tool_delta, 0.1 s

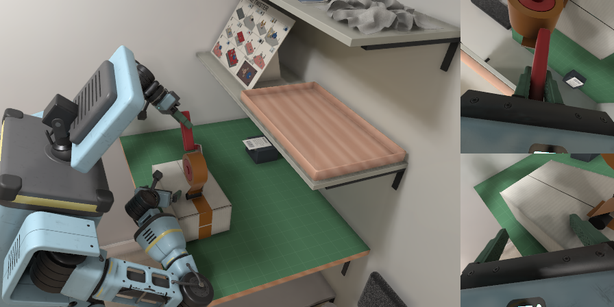R -172 904 1027, 17 47 87, 98 -3 -18, 110. L -94 668 1096, 71 70 -6, -38 46 80, 22. Base. Camera 1861, 4 58 82, 100 -7 0

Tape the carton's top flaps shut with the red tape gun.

R497500502501499502500 L496535497503500497478 B500500500
